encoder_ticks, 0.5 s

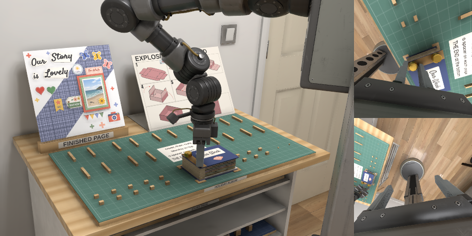R joints 158 7 -123 137 -27 33 -141, 305 -86 1318, 0 0 -100, 0 -100 0, 110. L joints 48 80 -111 133 -38 -44 48, 171 418 915, 1 0 -100, 97 26 1, 27. Torso joints 918. Base. Camera -842 189 1448, 89 27 -37, 30 -95 3
3844,2131,649,3607,1740,2426,439,110,2595,2960,783,3564,1610,1553,2589,27,918,0,0,2048

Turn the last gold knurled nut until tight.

3844,2131,649,3607,1740,2427,440,110,2608,2957,771,3563,1606,1556,3342,27,918,0,0,2048
